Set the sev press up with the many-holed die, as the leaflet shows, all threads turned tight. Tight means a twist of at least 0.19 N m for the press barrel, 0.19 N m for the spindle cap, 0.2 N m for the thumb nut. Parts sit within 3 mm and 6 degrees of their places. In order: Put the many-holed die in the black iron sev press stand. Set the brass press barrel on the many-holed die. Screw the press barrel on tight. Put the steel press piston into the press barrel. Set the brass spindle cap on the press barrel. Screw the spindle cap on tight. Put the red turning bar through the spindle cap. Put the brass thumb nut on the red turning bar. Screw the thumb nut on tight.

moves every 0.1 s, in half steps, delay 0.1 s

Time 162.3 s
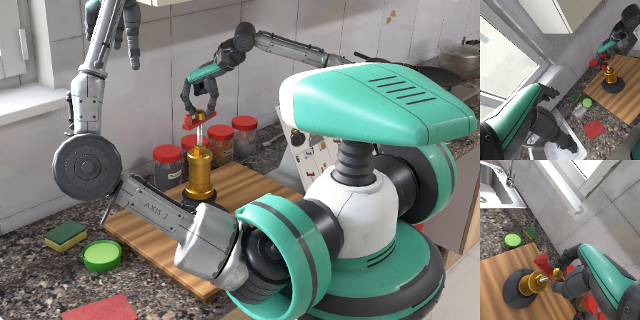C528 R482648598501600500402501520026t515526624i524566625m506568625r490541557l478541552e585622584 L452584509501600500546500411096t515512623i521394624m504394625r487393622l472396602e449604440

R500502500498402504500t500506500i500496500m501495500r500499509l501498507e442518494
R499502497497424501500i500496500
R499500497497458501500i500496500m500495500r500500505l500499505
R501500498500502500500t500503499i499500500m500499499
R500500500500544500500t501510497i499498499m500497498r500501498l500500499
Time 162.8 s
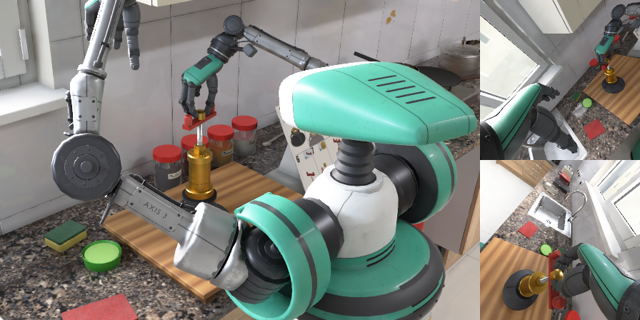C528 R482648598500600500416500446021t515528625i524564625m507564626r490540566l479539559e572627582 L452584509501600500546500411096t515512623i521394624m504394625r487393622l472396602e449604440

R500500500500578500500t501515495i499496498m500495497r500500497l501500497e562488511
R500498500500598500500t502516495i499494498m499493497
R498498499502608501500r500500497l501501497
R496496498502612501500i499493498m499492497r500500497e525458491
R497496501500612500500l501500498
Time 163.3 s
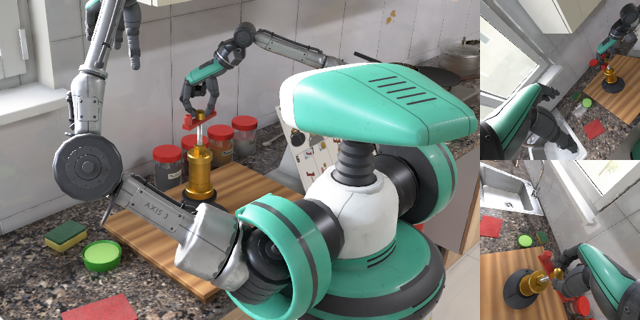C528 R482648598501600500401501514019t515530624i523564625m506565625r490540563l479539556e585623584 L452584509501600500546500411096t515512623i521394624m504394625r487393622l472396602e449604440

R497496501500612500500r500500497l500500498
R497496501500610500500e449458477
R499496502502602501500r500501497l500500498
R499496502502582501500
R500496500501552498500t501511497i500496499m500495498l500500499
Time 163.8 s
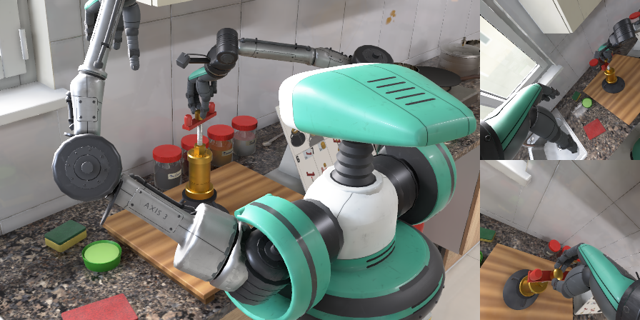C528 R482648598500600500459500591019t515530624i523563625m506564625r490540559l479540553e577612579 L452584509501600500546500411096t515512623i521394624m504394625r487393622l472396602e449604441

R502496501499508497500t500503500i500499500m500499500r500500501l500500501
R502496501498466499500t500499500i500501500m500501500r500499501e525502509
R502498501500428500500t500499500i500502500m500501500
R503500499500404500500t500499500i500503500m500502500
R503502499498392499500i500502500m500502500e554538522
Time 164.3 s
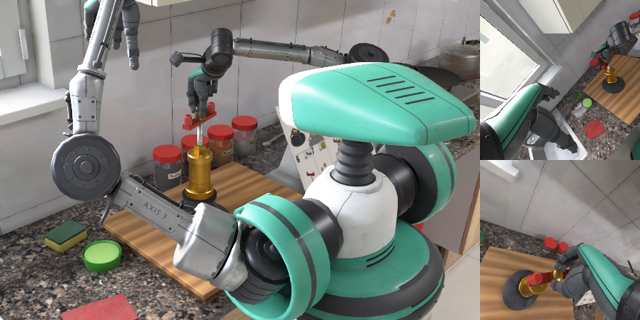C528 R481648599500600500454500589022t515527625i523564625m506565625r490540559l479540554e578612579 L452583509501600500546500411096t515512623i521394624m504394625r487393622l472396602e449604440

R502500501498388499500t500499500
R500500500499386502500t500499500r500500502l500500501
R500502500499386502500t500498500i500501501m500501500r500500503l500500503
R501502498497390501500i500502501r500500504
R501500498497394501500t501503500i500500501m500498500r500500505l500500505e439518494
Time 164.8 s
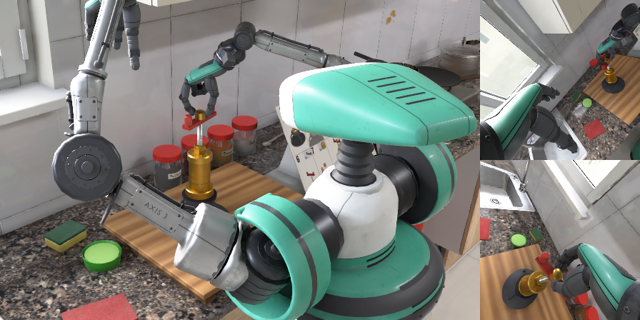C528 R482648599501600501400501507025t514526624i523566625m506567625r490540561l478540555e585623584 L452584509501600500546500411096t515512623i521394624m504394625r487393622l472396602e449604440

R501500498497414501500t501506500i500495500m500496500
R501500498497440501500m500496500
R501500498497468501500t500501500i500499500m501500500
Rt500506498i500498499m500499499l501500499
R501500498500498500500t500513496i499496498m500496498r500500497l501500497
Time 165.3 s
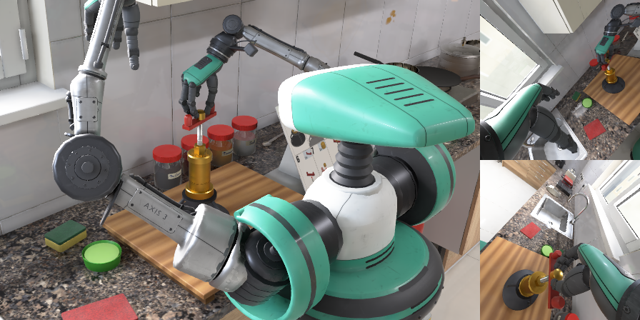C528 R482648598500600500418500443021t516528625i524564626m506565625r490540566l478539560e571626582 L452584509501600500546500411096t515512623i521394624m504394625r487393622l472396602e449604441

Rt500516495i499493498m500493498
Rm500493497
R498500499500510500500i499493498m500492497r500500497l500500498
R496500498500522500500l500500498
R498500499500536500500i499494498m500493498r500500497l500500498
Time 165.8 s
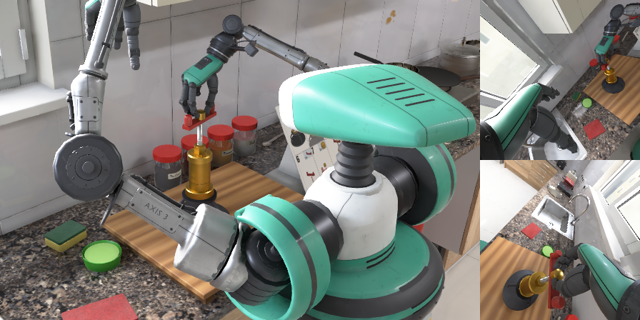C528 R482648598500600500417500445018t516530624i523562625m506565625r491540562l479540556e572626582 L452584509501600500546500411096t515512623i521394624m504394625r487393622l472396602e449604441

R498500499500550500500t501516495m500494498r500500497l501501498
R497498501500558500500e546488507
R497498501500560500500i499495499r499501497l500501498
R497498501500562500500
R497498501502564501500
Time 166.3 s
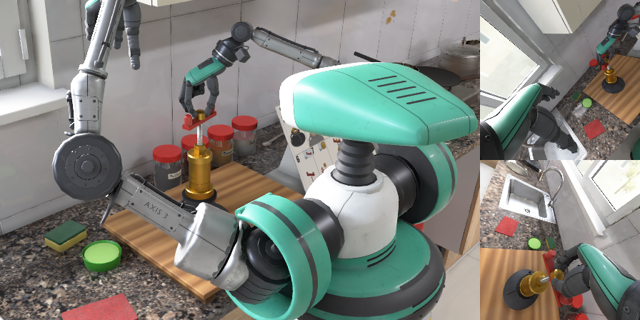C528 R482648598500600500401500487018t515530624i523562625m506565625r491540558l479541553e582624584 L452583509501600500546500411096t515512623i521394624m504394625r487393622l472396602e449603440

R497498501500564500500r500501499l500501498e519474494
R497498501500562500500
R499498502500562500500
R499498502500564500500t503515495m499493497r500502499
R497498501500564500500
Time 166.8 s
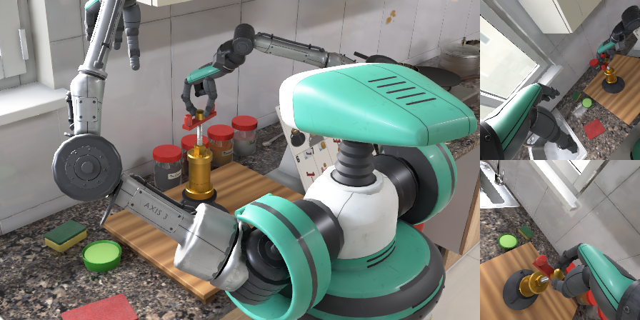C528 R482648598500600500410500544018t515530624i523562625m506565625r490541557l478542551e586619583 L452584509501600500546500411096t515512623i521394624m504394625r487393622l472396602e449604440

R499498502500562500500e475470487
R499498502500562500500
R499498502501564498500
R499498502501562498500
R500498500500556500500
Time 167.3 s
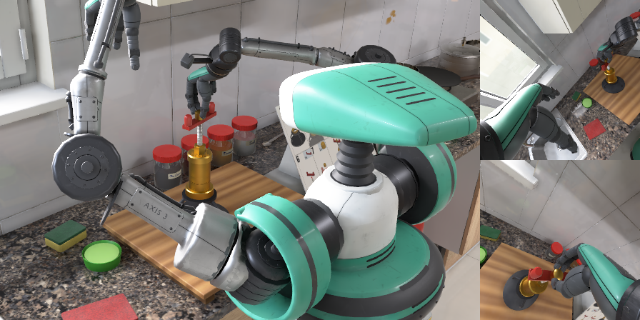C528 R482648598500600500449500586018t516530624i523562625m506564624r490543556l478542551e579612579 L452584509501600500546500411096t515512623i521394624m504394625r487393622l472396602e449604440

R500498500500544500500
R502498501501532498500
R502498501501518498500e483488489
hold
Rt501515496m500494498
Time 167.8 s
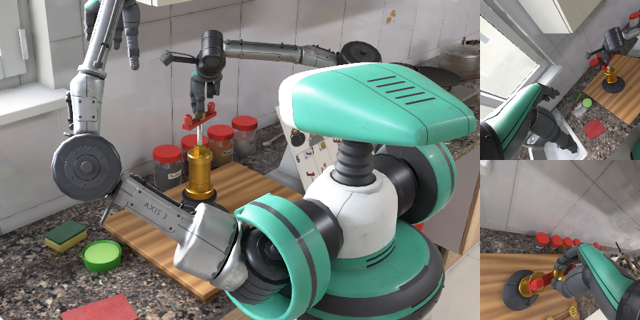C528 R481648599500600500483500599018t516530624i523562625m506564624r490543556l478542551e571609576 L452584509501600500546500411096t515512623i521394624m504394625r487393622l472396602e449604440

hold
hold
hold
R502498501500502500500t500508498i500497499m500496499
Rt500501500i500499500m500499500
R502498501500486500500t500499500i500501500m500501500
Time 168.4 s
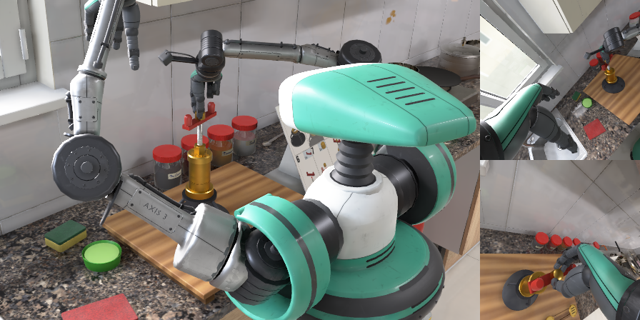C528 R481648599500600500484500599018t516530624i523562625m506565625r490543556l478542551e571609576 L452584509501600500546500411096t515512623i521394624m504394625r487393622l472396602e449604441

R502498501500464500500t500499500i500502500m500502500
R503500499498438499500t500498500i500503500m500503500
R501500498498420499500i500503500m500503500
R503500499499410502500t500498500m500501500e556530523
R503500499499406502500
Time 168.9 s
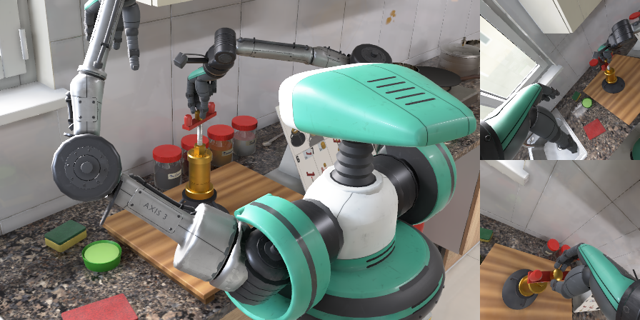C528 R482648598501600500446500584024t516527625i524565625m506568625r490543556l478542551e579613580 L452584509501600500546500411096t515512623i521394624m504394625r487393622l472396602e449604441

R501500498499406502500i500502500r500499502l500499501
R500500500499414502500t499504500i500497500m501498500r500497510l501497509
R500500500499432502500t499506500i500495500m501496500e503522506
R500500500499454502500m501496500
R500500500499486502500t500502500i500499500m499500500l500500502
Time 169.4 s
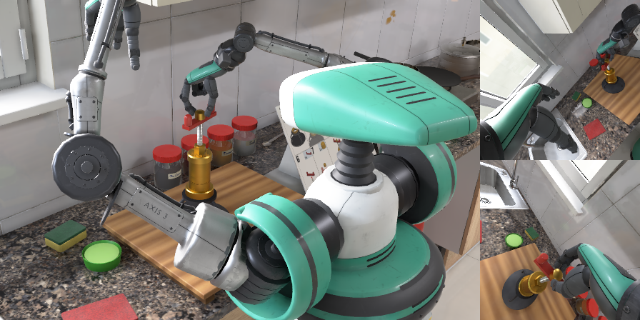C528 R482648598500600500402500521022t515528625i524564626m506566625r490540564l479539557e586621583 L452584509501600500546500411096t515512623i521394624m504394625r487393622l472396602e449604440

R500500500500514500500t500507498i499498499m500498499
R500500500500538500500t500513496i499495498m500496498r500500497l500500497
R499500502500552500500t501516494i499493497m500493497l501500497
R499498502500560500500t501515495r500500497
R497498501500562500500t502516495i499493498m499492497r500500497l501501497e488470489
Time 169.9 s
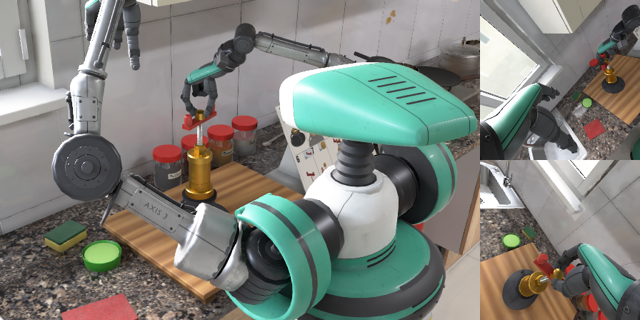C528 R482648598500600500407500537019t515530624i524563625m507565625r490540563l479539557e586620583 L452584509501600500546500411096t515512623i521394624m504394625r487393622l472396602e449604440

R497498501500564500500t502513497i499494499m500493498r500500497
R499498502500564500500t503515496i499494499
R499498502500562500500t503516496m500493498r500500497l500500498
R499498502500556500500t504514497m499494498l500500498
R499498502501544498500t505512497i499496499r500501497l500500498e469480486
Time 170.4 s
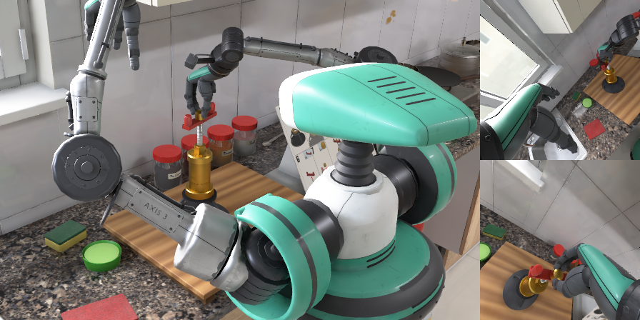C528 R482648598500600500442500582018t513530624i524562625m507565625r490540560l479540554e581613580 L452584509501600500546500411096t515512623i521394624m504394625r487393622l472396602e449604440

R501498503501532498500t506514496l500501498
R502498501500518500500t507516495i499495498m500493497
Rr499501499
Rl500501499
Rt507516495i498494498r499502499
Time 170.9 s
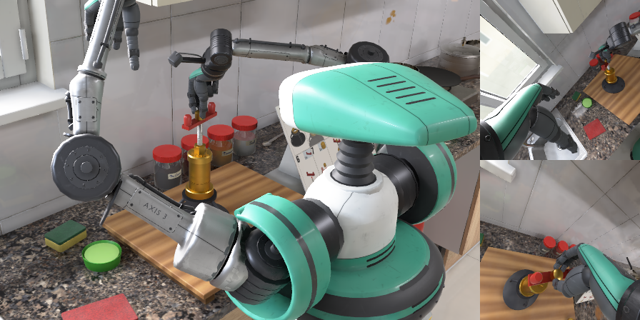C528 R482648598500600500465500593018t512530624i524561625m506565625r490541557l479541551e576610578 L452584509501600500546500411096t515512623i521394624m504394625r487393622l472396602e449604440

Rt506512497i498495499m500494498r500501500
Rt502504499i499498499m500498499
Rt500499500i500501500m500501500r500499501l500499501
Rt500499500m500501500r500499500
Rt500499500i500502500m500502500
R500500500t501498500i500503500m500503500
Rt501497500i500504500m500503500
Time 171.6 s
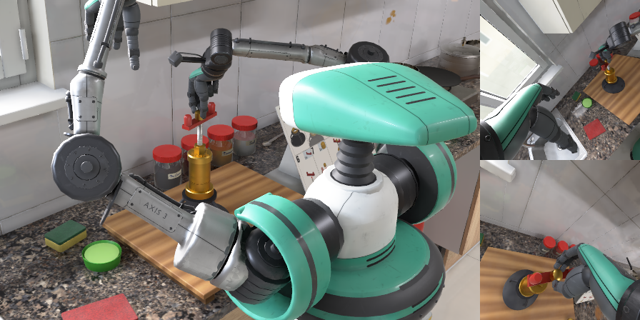C528 R482648599500600500464500593022t512528625i524563625m507566625r490541557l478541552e576610578 L452584509501600500546500411096t515512623i521394624m504394625r487393622l472396602e449604440

Rm500501500
Rr500500502l501500502
Rt501499500i500501500r500498503l501500503
R500500500500496500500t502500500r500499506l500499503
R500498500500480500500r500500504l500499505
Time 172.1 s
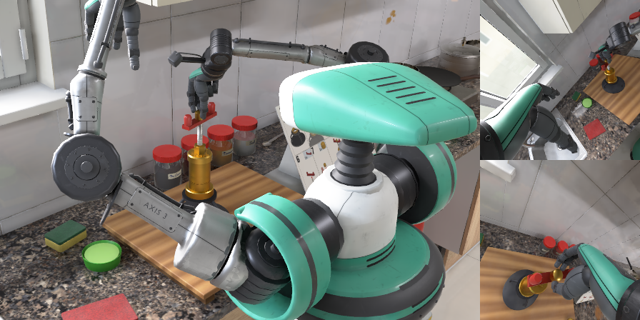C528 R482648599500600500465500593027t513525624i524567625m507568625r490541558l478540553e576610578 L452584509501600500546500411096t515512623i521394624m504394625r487393622l472396602e449604440

R501498498500460500500r500499503
R503500499500430500500i500501500r500500502l501499504
R503500499500408500500r500500502l501500502e549532519
R503500499499398502500r500500502
R502500501499398502500r500500502l500500501
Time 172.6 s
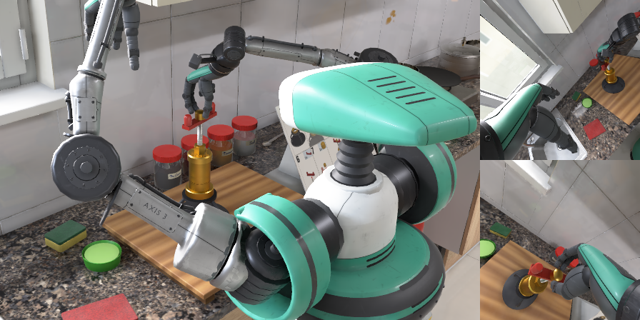C528 R482648598501600500425501566028t515525625i524568625m507568625r490540564l479539559e584615581 L452584509501600500546500411096t515512623i521394624m504394625r487393622l472396602e449604440

R501498503499418502500
R498498499499444502500t500504500i500498500m500498500r500501501e495518504
R499500497499470502500t500506500i500493500m500492500
Ri500490500m500490500
Rt500500499i499496500m500495500
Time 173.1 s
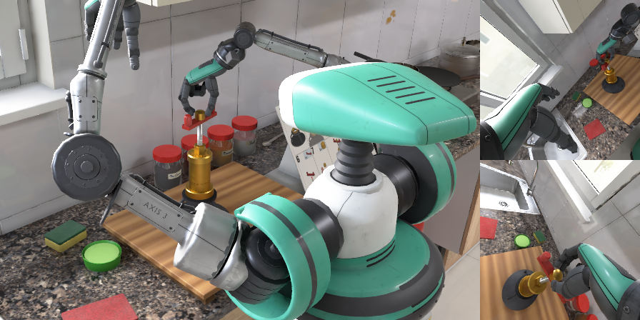C528 R482648598500600500400500508024t515527625i524566625m507566625r490540566l478539560e585622584 L452584509501600500546500411096t515512623i521394624m504394625r487393622l472396602e449604440

Rt501500499i499495500m500501499
Rt501509498i499498499m499495498
Rt502522494i499492497m499490496r500500498l501501498
Rt503530490i498489496m499485495r500500497
Rt503524492i498491496m500488495l501500497
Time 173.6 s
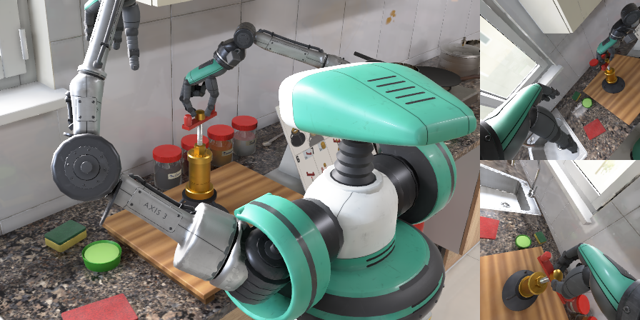C528 R482648598500600500400500507018t515528624i524561625m506563625r490540566l479539559e585622584 L452584509501600500546500411096t515512623i521394624m504394625r487393622l472396602e449604440

Ri498491497r500500497l500500497
Ri498490497r500500497
Rm499488495l500500498
Rt502522493r500500497l501501498
hold
Rr500501497l500501498
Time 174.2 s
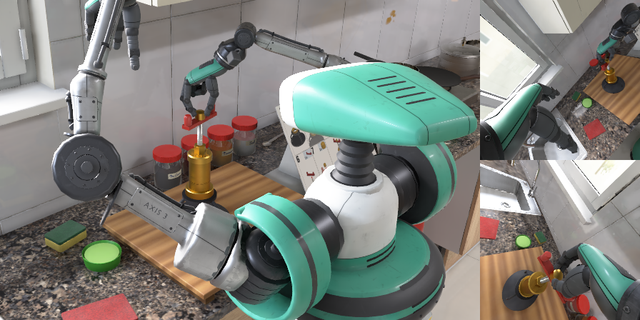C528 R482648598499600500400499507017t514529624i524561625m506563626r490540560l479540554e585622584 L452584509501600500546500411096t515512623i521394624m504394625r487393622l472396602e449604440

hold
R502502501l500500498
Rr499501498l500501498
hold
Rt503525491i498489496m499486494r499501499
Rt503528489i498487495m499485493r500502499
R500502500501504498500t504531487i498486494m499484492
R499502502500510500500m500484493
R499502502500518500500
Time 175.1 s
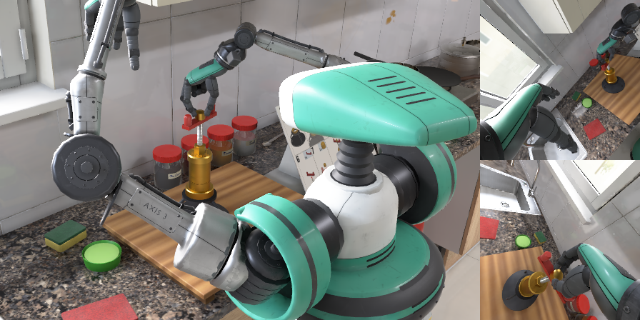C528 R482648598500600500400500508017t514530624i524560625m506562625r490543556l478542551e586622584 L452584509501600500546500411096t515512623i521394624m504394625r487393622l472396602e449604440

R499502502500526500500i497487495
R499502502500532500500
R499502502498536499500e503482495
R499502502500538500500
R498500504500538500500
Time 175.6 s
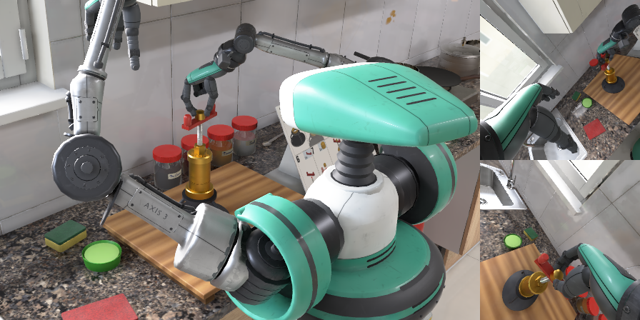C528 R482648598500600500405500532016t511530624i524560625m507563626r490543556l478542551e587620583 L452584509501600500546500411096t515512623i521394624m504394625r487393622l472396602e449604440

R500500504500538500500t510531488m498482492
R502500505501538498500
R502500505501538498500
R502500505500538500500t512531488i498490496
R502500505500532500500e488486493
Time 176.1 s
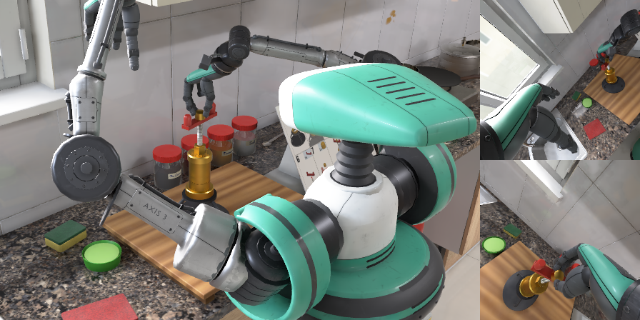C528 R481648598500600500422500562016t509530624i524558624m506564626r490543556l478542551e585616582 L452584509501600500546500411096t515512623i521394624m504394625r487393622l472396602e449604440

R503500506500522500500
R503500506500516500500
R504500505498514499500t513531487m499481491
R501500503500496500500
Rt514531487
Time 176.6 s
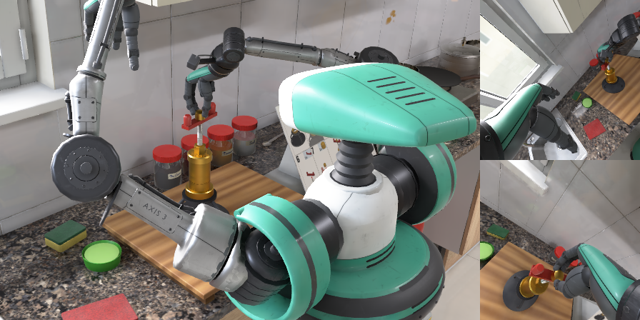C528 R481648598499600500435500576016t509530624i524558624m507564626r490543556l478542551e582614581 L452584509501600500546500411096t515512623i521394624m504394625r487393622l472396602e449604440

hold
hold
R501500503t514531487i497490496
R500500500500500500500
hold
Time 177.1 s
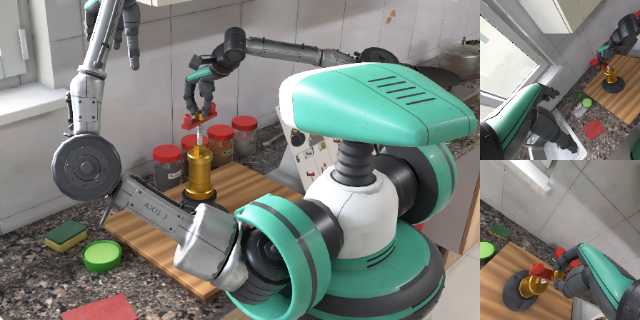C528 R481648598499600501432499573016t510530624i524558624m507564626r490543556l478542551e583614581 L452584509501600500546500411096t515512623i521394624m504394625r487393622l472396602e449604440

hold
Rt515531487i498489496m498480491
R500500500500500500500
hold
Rt505527489
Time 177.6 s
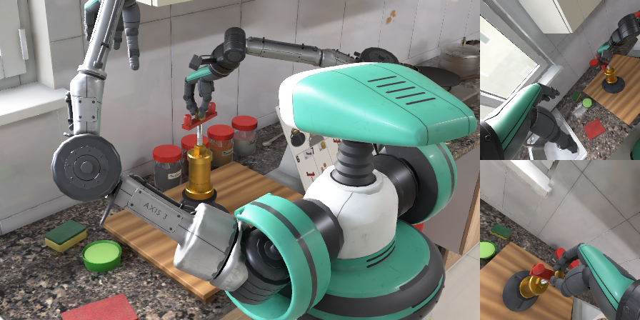C528 R481648598499600501431499572006t524538622i523556624m506563625r490543556l478542551e583614581 L452584509501600500546500411096t515512623i521394624m504394625r487393622l472396602e449604440

Rt492515493i498491496m499485493
hold
Rt493511494i498489496m500490495
hold
Rm500490496
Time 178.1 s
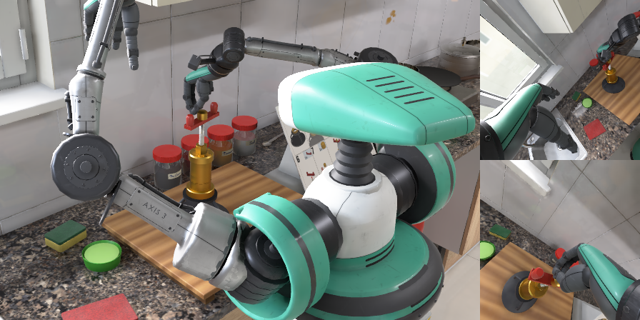C528 R481648598499600501431499573000t525549618i523557624m506554623r490543556l478542551e583614581 L452584509501600500546500411096t515512623i521394624m504394625r487393622l472396602e449604440

Rt495508495i499490496m499491496
Rt493497500i500499499m499499499r500500503l501499502
Rt491480504i501510501m501510501r500498507l501498505
Rt491473505i501515502m501515502r500498506
Rt491470506m501516503l500499504
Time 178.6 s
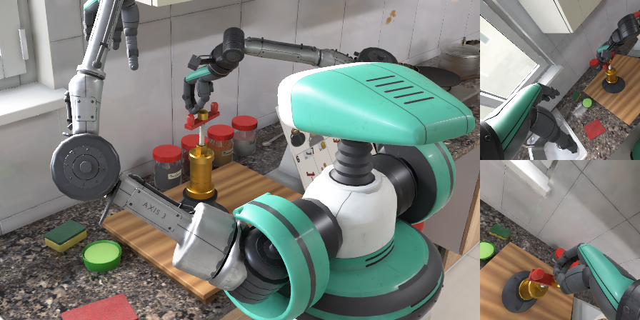C528 R480648598499600501431499573000t522546617i523562625m506558623r490542560l479540554e583614581 L451584509501600500546499411096t515512623i521394624m504394625r487393622l472396602e449604440

Rt491471506i500507501m500508502r500500502
Rt492482502i500501500r500500502l500500502
Rt499499501r500500502
R499494502t502506500r500500502l500500502
R497482501500502500500t503508500i500499500
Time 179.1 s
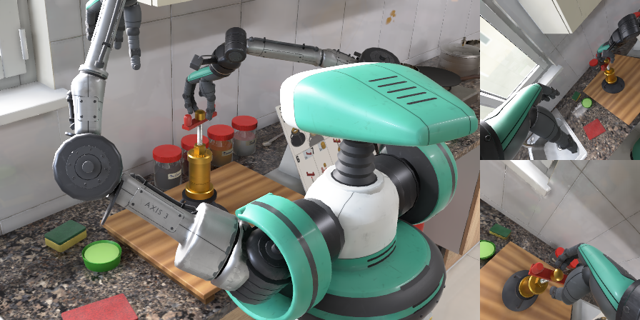C528 R482648598499600501431499573039t513516624i524571626m506570626r490541564l479540558e583614581 L452584509501600500546500411096t515512623i521394624m504394625r487393622l472396602e449604440

R505468498t502505500r500499501
R521460495r500499501
R544464494t500502500
R575480491i500499499
R600494488
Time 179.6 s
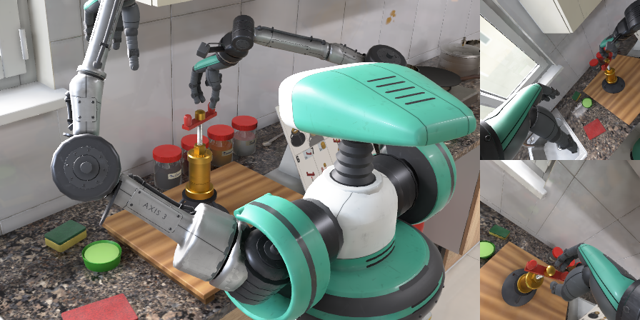C528 R488640597499600501432499573032t515523624i524570626m506570626r490540566l478540559e586613580 L452584509501600500546500411096t515512623i521394624m504394625r487393622l472396602e449604440

R608500485498500499500l501499501e596518499
R601498486e591516492
R585498487
R567500489
R547502493
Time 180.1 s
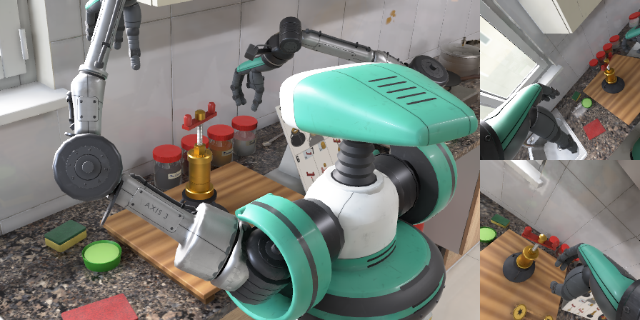C528 R513640593498600501432498573031t515524624i524569625m506570626r490540566l479539560e610618580 L452584509501600500546500411096t515512623i521394624m504394625r487393622l472396602e449604440

R529500497
hold
R503500499
hold
hold
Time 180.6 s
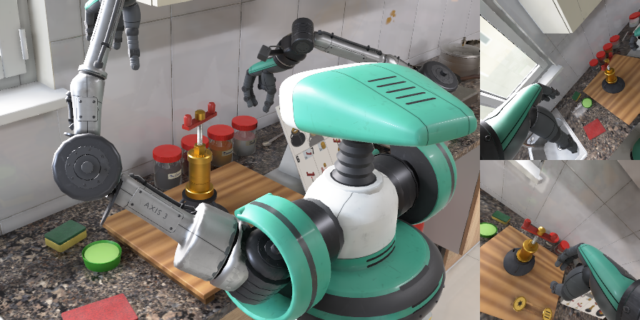C528 R518640592499600500432499573031t515524624i524569625m506570626r490540566l479539560e616621578 L452584509501600500546500411096t515512623i521394624m504394625r487393622l472396602e449604440

hold
hold
hold
hold
hold
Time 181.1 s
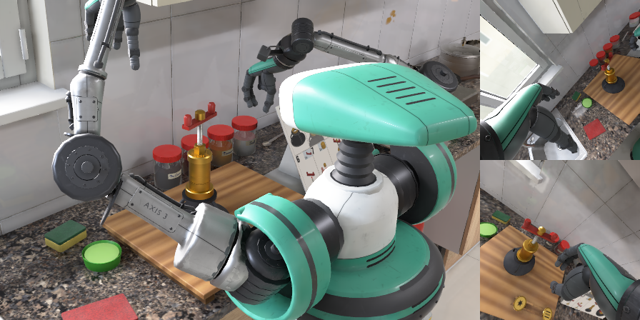C528 R518640592499600500432499573031t515524624i524569625m506570626r490540566l479539560e616621578 L452584509501600500546500411096t515512623i521394624m504394625r487393622l472396602e449604440

done
